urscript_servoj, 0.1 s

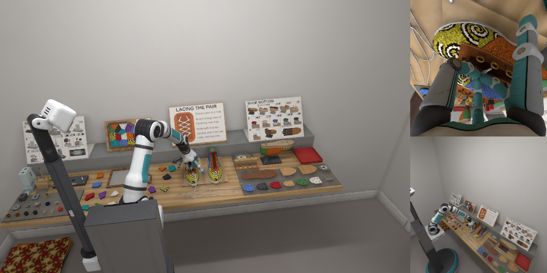R joints 26 31 103 -16 32 21, 583 -293 100, 16 -24 -96, 80 -53 27, 1, tips 0 -9 132, 100 -32 140, 7 7 133, -6 4 134, -89 -29 145. Torso joints 693. Base. Camera -833 -279 1203, 85 -6 -53, -10 -99 -5
servoj([0.4491, 0.5377, 1.7959, -0.2793, 0.5651, 0.3660])
rq_move(253)
set_thumb([0.000, -0.009, 0.132])
set_index([0.100, -0.032, 0.140])
set_middle([0.007, 0.007, 0.133])
set_ring([-0.006, 0.004, 0.134])
set_little([-0.089, -0.029, 0.145])
set_torso([0.693])
set_base([0.000, 0.000, 0.0000])

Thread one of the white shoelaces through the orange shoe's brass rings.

servoj([0.4419, 0.5359, 1.8051, -0.2883, 0.5509, 0.3833])
rq_move(255)
set_thumb([0.000, -0.005, 0.130])
set_index([0.100, -0.033, 0.140])
set_middle([0.003, 0.004, 0.130])
set_ring([-0.001, 0.001, 0.130])
set_base([0.000, 0.000, -0.0002])
